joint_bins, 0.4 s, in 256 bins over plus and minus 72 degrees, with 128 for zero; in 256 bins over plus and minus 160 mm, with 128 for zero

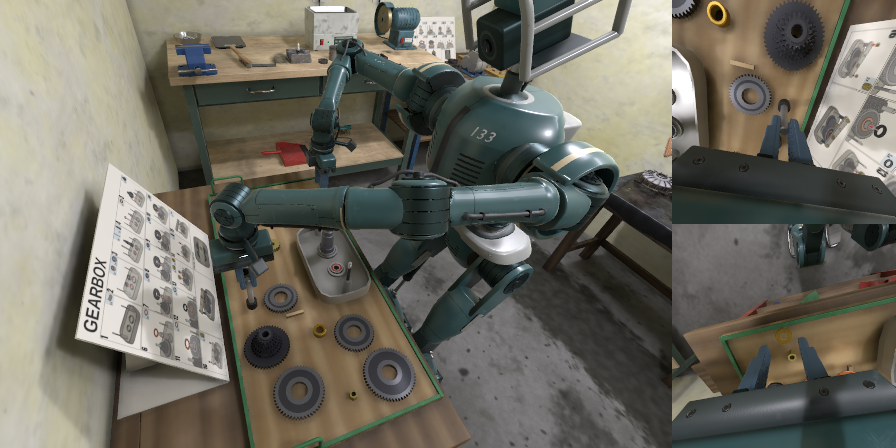R joints 108 73 -125 132 -98 73 58, 324 -287 64, 1 0 -100, 0 100 0, 39. L joints 99 -1 -123 41 -59 76 -54, 605 49 102, 0 0 -100, 100 0 0, 12. Torso joints 361. Base. Camera 622 505 676, -31 -67 -68, -93 36 7

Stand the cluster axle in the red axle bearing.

127 128 128 128 127 127 128 92 132 128 126 130 132 129 128 0 130 128 128 128
